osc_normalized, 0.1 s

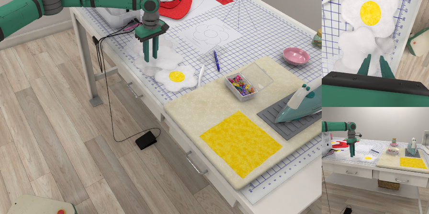R 585 -478 933, 0 0 -100, -74 67 0, 34. Camera -443 -712 1763, 66 11 -74, 20 -98 2

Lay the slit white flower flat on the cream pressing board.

[0.000, 0.000, 0.000, 0.000, 0.000, 0.000, 0.47]
